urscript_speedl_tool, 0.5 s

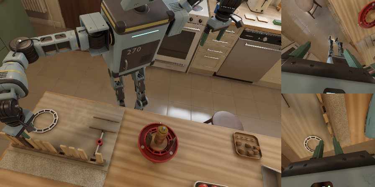R -443 771 331, 1 100 0, -28 0 -96, 30. L 409 492 750, 0 100 0, -87 0 -50, 110. Base. Camera 986, 7 79 61, 100 -9 0

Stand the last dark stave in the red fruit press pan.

speedl(in_tool([-0.112, 0.035, 0.078, -0.01, 0.00, -0.17]), a=5) # right
rq_move(185) # right
speedl(in_tool([0.000, 0.000, 0.000, 0.00, 0.00, 0.00]), a=5) # left
rq_move(0) # left
set_base([0.000, 0.000, 0.000])
